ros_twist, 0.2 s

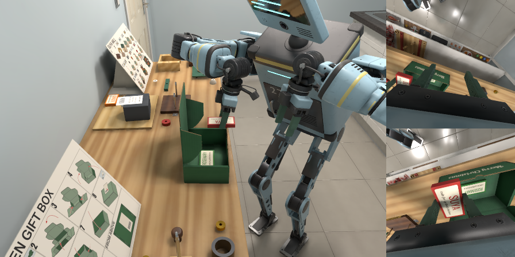R 447 -80 127, 15 -15 -98, 73 69 1, 54. L 406 146 185, 19 -12 -97, 55 83 1, 70. Base. Camera 1161 546 729, -56 -62 -56, -72 69 -4

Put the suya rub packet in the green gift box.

right_twist: {linear: {x: 0.204, y: 0.103, z: -0.036}, angular: {x: 0.00, y: 0.00, z: 0.00}}
right_gripper: {position: 0.051}
left_twist: {linear: {x: 0.000, y: 0.000, z: 0.000}, angular: {x: 0.00, y: 0.00, z: 0.00}}
left_gripper: {position: 0.070}
cmd_vel: {linear: {x: 0.000, y: 0.000}, angular: {z: 0.00}}
